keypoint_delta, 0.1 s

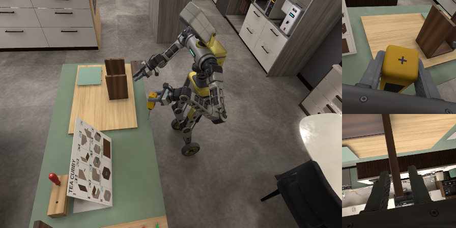R -151 950 1085, -74 59 -32, 41 1 -91, 29. L -22 841 809, -84 47 26, 29 0 96, 42. Base. Camera 2019, 8 77 63, 99 -11 0

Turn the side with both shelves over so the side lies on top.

R503558491487487526484488505 L500500500498499491503499510 B500500500
